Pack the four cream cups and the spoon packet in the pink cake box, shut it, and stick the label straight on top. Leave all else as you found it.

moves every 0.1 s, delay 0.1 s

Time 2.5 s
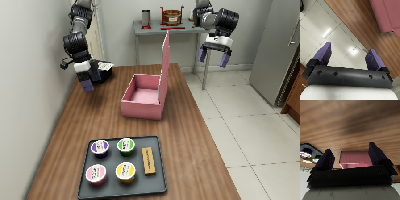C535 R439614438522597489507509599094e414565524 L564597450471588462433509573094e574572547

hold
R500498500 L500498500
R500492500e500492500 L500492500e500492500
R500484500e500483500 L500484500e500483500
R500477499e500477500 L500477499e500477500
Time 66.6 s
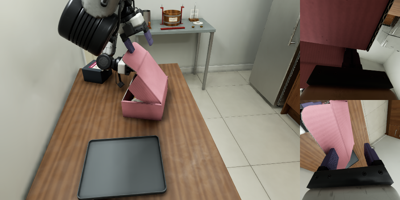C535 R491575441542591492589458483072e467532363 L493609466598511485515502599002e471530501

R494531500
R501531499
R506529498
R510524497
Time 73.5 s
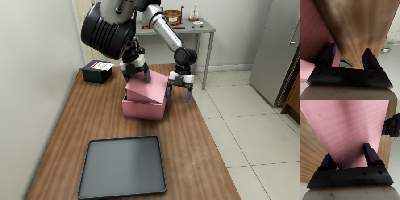C535 R489614441527596494594472481073e476537369 L529630432484593466591501459074e497542504

R492510501503500518500
R492512501503500518500
R493512501503500517500
R496509501502500511500
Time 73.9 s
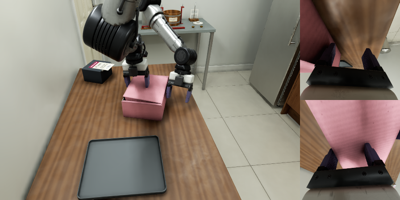C535 R486618442506600499598494481073e478538368 L529630432484593466591501459074e497542504

R498505501501500506500
hold
R498502500
R498500500 L500497500
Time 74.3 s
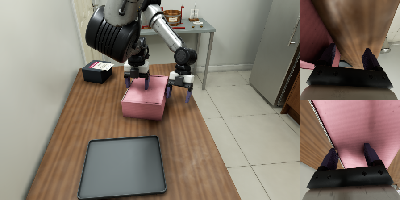C535 R486619442499600500598501481072e479538368 L529630432484593466591501459074e497542504

R498493500 L503482499
R499485500501499501460e500500492 L505464500500500501468
R501481500503494501460 L499453509502500504500e485492516
R504483499505488502460 L490452519505501508500
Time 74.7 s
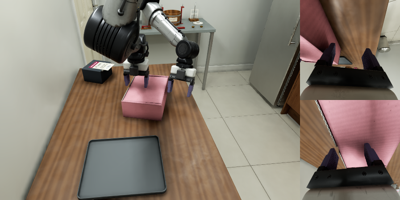C535 R485615442498600501598502482072e479538367 L530620432483593466591502459074e496541506

R504488496506484502460 L473464532508501513500
R508493494507482502460 L462479541510501517500
R510495493508481503462 L453490546512502520500
R512494491508481503500 L451494546513502521500e486486520
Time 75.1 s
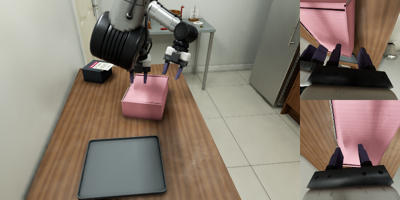C535 R488611440494599509600505505038e483539359 L518607446465591477588524459043e489537516

R512493490508481502500 L449498544513501521500e486487517
R512492489508481502500 L447501543513501522500e488488515
R514492489507481503500 L447504542513502522500e491490511
R515492488507482503500 L448506540513502522500e492492507
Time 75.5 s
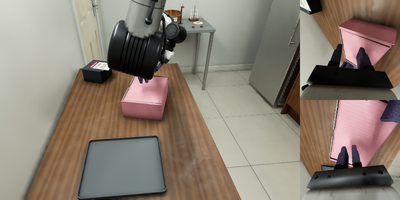C535 R493607436487598518594506533013e493541350 L498606465439579495575556465042e484531524

R515492487508482503500 L448509538513502522500e494495504
R515491487508481502500 L448511537513502521500e495497500
R516490486508481502500 L448511536513502521500
R516490487508482503500 L449511534513502521500
